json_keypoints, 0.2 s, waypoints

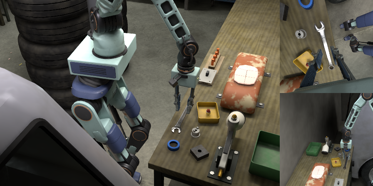R 371 -115 54, 0 -1 -100, -99 15 0, 33. Base. Camera 495 -1119 899, -23 76 -61, 96 26 -4
{"arm": {"points": [370.7, -114.2, 174.0, 397.0, -119.2, 54.1, 344.4, -111.0, 54.0]}, "base": [0.0, 0.0, 0.000]}

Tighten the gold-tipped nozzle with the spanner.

{"arm": {"points": [371.5, -122.5, 154.9, 397.9, -127.6, 34.9, 345.3, -119.1, 34.8]}, "base": [0.0, 0.1, 0.000]}
